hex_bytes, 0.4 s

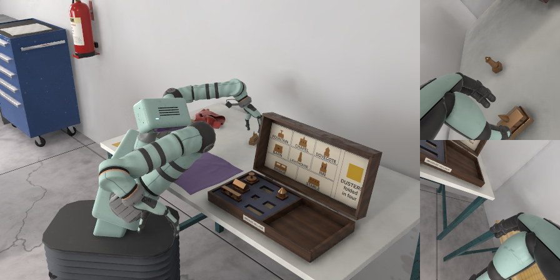R -160 768 1039, 0 100 0, 100 0 -10, 81, tips 13 -10 103, 18 89 104, 3 90 105. L 177 883 1938, 0 100 0, -87 0 49, 41, tips 13 -13 105, 18 -66 106, 4 -66 105. Base. Camera 953, -1 43 90, 100 3 0

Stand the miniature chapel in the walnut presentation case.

80080080080080080000080080080080080080080080080080580396C8008008008B880280F8017FF8077FC80080F7FA800800800
